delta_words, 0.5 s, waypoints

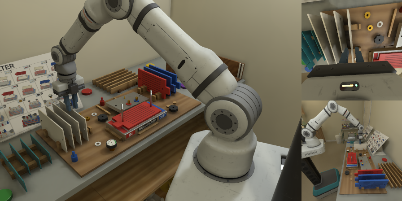R -311 561 904, 0 100 0, 70 0 71, 20. Base. Camera 703, 1 50 86, 100 -1 0

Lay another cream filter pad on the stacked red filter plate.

R down 23 tipaway 0 close 4
